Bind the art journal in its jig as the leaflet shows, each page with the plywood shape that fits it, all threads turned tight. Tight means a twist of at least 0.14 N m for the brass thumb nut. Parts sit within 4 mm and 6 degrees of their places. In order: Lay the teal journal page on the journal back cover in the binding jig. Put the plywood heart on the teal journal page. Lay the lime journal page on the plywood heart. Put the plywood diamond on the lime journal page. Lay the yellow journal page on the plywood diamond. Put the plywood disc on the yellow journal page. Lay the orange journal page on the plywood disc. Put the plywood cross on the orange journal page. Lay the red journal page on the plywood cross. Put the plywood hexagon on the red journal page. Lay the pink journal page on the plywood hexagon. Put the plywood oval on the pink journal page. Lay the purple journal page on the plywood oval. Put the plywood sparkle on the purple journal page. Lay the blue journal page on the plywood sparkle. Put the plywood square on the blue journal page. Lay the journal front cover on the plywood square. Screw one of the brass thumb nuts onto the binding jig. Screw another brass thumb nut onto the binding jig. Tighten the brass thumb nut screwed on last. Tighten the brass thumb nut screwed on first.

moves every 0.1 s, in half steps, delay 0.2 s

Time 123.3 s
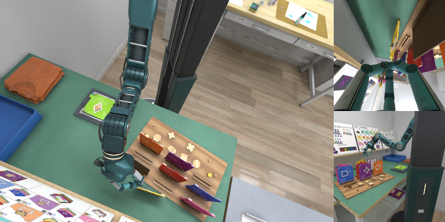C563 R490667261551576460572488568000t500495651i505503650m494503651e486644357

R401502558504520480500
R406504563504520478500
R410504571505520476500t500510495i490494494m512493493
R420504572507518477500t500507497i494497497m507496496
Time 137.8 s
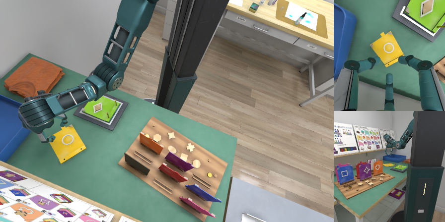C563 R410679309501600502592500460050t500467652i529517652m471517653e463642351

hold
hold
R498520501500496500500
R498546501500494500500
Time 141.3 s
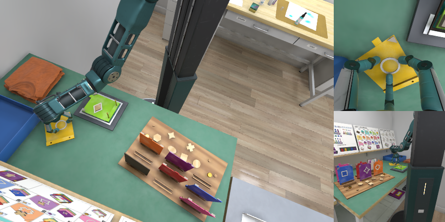C563 R397716332500600499573499432050t500467652i528516652m470517653e458647364

R497506566502520499500i502501501m503498499
R499506565502520499500
R503506566502518501500
R505506566502520501500
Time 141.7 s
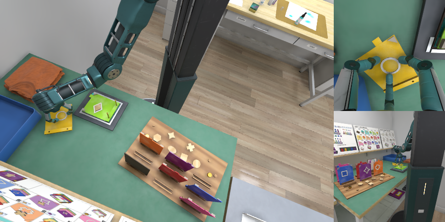C563 R395716345500600499563500422050t500467652i529517652m470517652e459649370

R509506566502520499500m502499500
R513506567502520499500
R516506565502518499500
R518506564501518498500
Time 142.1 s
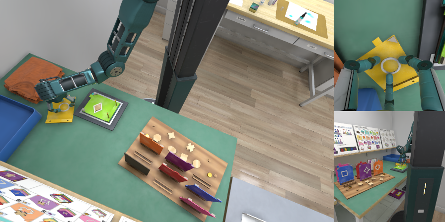C563 R396715357500600499552500414050t500467652i529517653m471517652e462652376

R518506564501516498500
R521506563502516499500
R523506563502514499500
R523506561502512499500
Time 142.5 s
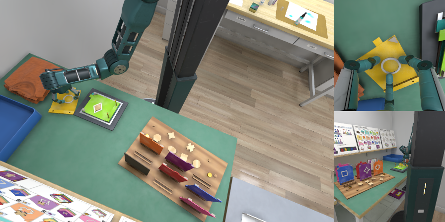C563 R399715370500600499541499409050t500467652i529517653m471517652e467655382

R523506561502512499500
R523506561502512499500m503499501
R525506562502510499500
R527506562501508498500
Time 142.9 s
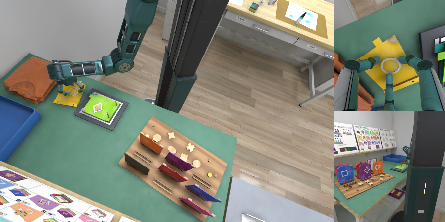C563 R403715382499600499533500405050t500467652i529517653m471517652e472657387

R527508562501508498500
R526508560502508499500i500500499
R525508556503508497500
R525504549503506497500
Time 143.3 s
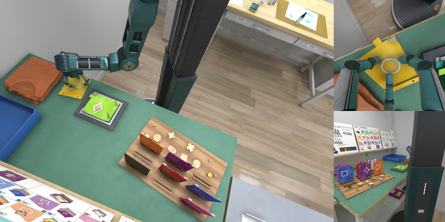C563 R407715394499600499527499404051t500467652i530517653m471517653e478659391

R517494532i499500500
R508480515m503498499
R499470502m501500499
R500468500m498501499
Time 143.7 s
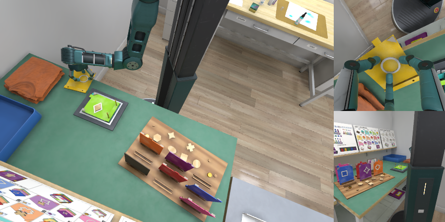C563 R411714402499600500524500403049t500467652i529517652m473516653e481659393

R501480498
Rm498501500
hold
hold
